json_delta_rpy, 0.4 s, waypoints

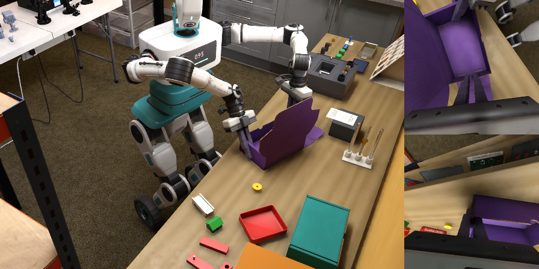R 497 -39 20, 57 -7 -82, 12 99 0, 9. L 518 175 94, 7 -6 -100, -96 26 -8, 13. Base. Camera 1157 -957 1064, -54 53 -65, 68 73 2

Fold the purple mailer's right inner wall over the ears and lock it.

{"right": {"position": {"x": -0.1, "y": -0.3, "z": -2.0}, "rotation": {"roll": -0.1, "pitch": 0.3, "yaw": -0.1}, "grip": 0.00}, "left": {"position": {"x": -17.0, "y": -19.5, "z": 8.0}, "rotation": {"roll": -2.4, "pitch": -1.6, "yaw": -17.4}, "grip": 0.00}}
